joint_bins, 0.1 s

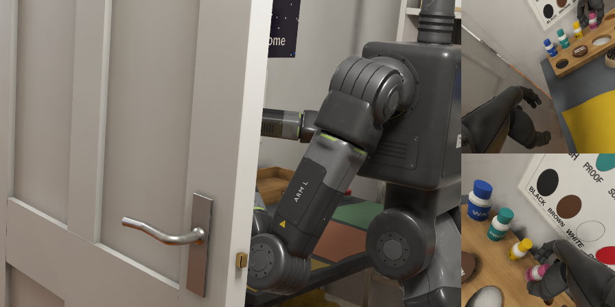R joints 61 11 -55 52 31 -57 27, 674 -100 59, 3 -4 -100, 99 15 2, 45, tips 15 17 125, 24 77 125, 7 77 125, -10 40 66, -22 39 59. L joints 12 18 -10 127 9 -98 22, 418 222 101, 0 0 -100, -100 -7 0, 57, tips 15 -11 124, 24 -83 125, 6 -83 126, -10 -40 66, -21 -39 60. Torso joints 351. Base. Camera -520 1343 537, 57 -80 -20, -80 -59 8

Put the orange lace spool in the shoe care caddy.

129 129 128 130 128 126 128 133 128 124 128 128 132 128 128 132 128 128 128 128 128 128 128 128 128 128 128 128 128 128 151 128 128 128 128 128 128 128 128 128 128 128 128 128 128 128 128 128 128 128
